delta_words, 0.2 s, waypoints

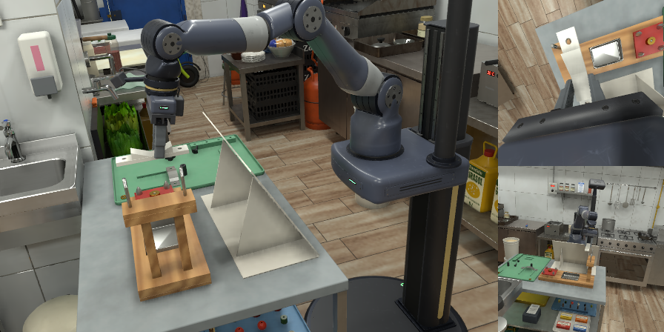R -222 380 903, -20 98 -5, -27 0 96, 29. Base. Camera 1556, -4 43 90, 100 8 0

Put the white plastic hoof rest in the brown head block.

R right 3 down 6 near 27 tipaway 0 close 6
